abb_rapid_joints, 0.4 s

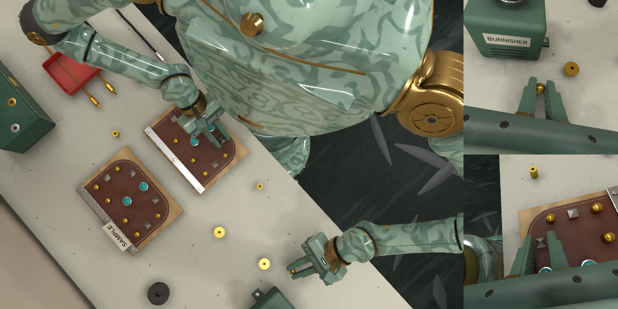R joints 36 48 -110 123 -6 -41 -117, 186 -61 33, 26 65 -72, 93 -38 -1, 21. L joints 32 62 -83 102 -26 -21 -85, 405 250 29, 65 -40 -64, -53 -85 -1, 14. Torso joints 443. Base. Camera 309 36 1125, -9 -5 -99, -44 90 -1
T_ROB_R: MoveAbsJ [35.9,47.7,-109.8,123.2,-6.3,-41.4,-116.8], vmax, fine, tool0;
T_ROB_R: g_MoveTo 21.3;
T_ROB_L: MoveAbsJ [31.5,61.6,-83.4,102.3,-25.6,-20.9,-84.6], vmax, fine, tool0;
T_ROB_L: g_MoveTo 13.6;
Set_torso [442.9];
Set_base [0.0,0.0,0.0];

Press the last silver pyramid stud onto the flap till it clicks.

T_ROB_R: MoveAbsJ [37.2,48.2,-110.2,126.0,-3.8,-43.7,-117.4], vmax, fine, tool0;
T_ROB_L: MoveAbsJ [31.5,61.6,-83.3,102.3,-25.7,-20.9,-84.6], vmax, fine, tool0;
T_ROB_L: g_MoveTo 0.2;
